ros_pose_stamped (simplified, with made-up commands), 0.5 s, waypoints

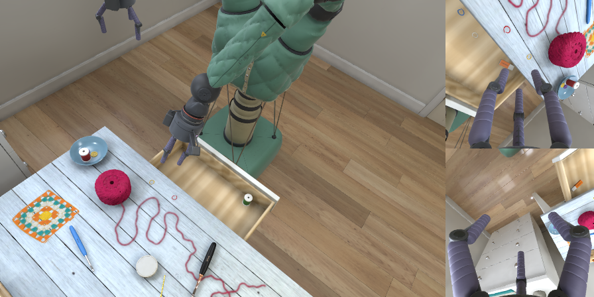R 532 -208 386, 0 0 -100, 0 100 0, 102. L 671 114 193, 43 -8 -90, 89 -12 44, 46. Camera 1029 463 956, -52 -27 -81, -62 78 13
right_pose: {position: {x: 0.5324, y: -0.2082, z: 0.3861}, orientation: {x: 0.000, y: -1.000, z: 0.000, w: 0.001}}
right_gripper: {position: 0.1019}
left_pose: {position: {x: 0.6710, y: 0.1136, z: 0.1932}, orientation: {x: 0.734, y: 0.640, z: 0.142, w: 0.176}}
left_gripper: {position: 0.0463}

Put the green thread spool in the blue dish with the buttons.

right_pose: {position: {x: 0.5324, y: -0.2079, z: 0.3862}, orientation: {x: 0.000, y: -1.000, z: 0.000, w: 0.001}}
left_pose: {position: {x: 0.5731, y: 0.2927, z: 0.1269}, orientation: {x: 0.710, y: 0.695, z: 0.076, w: 0.079}}
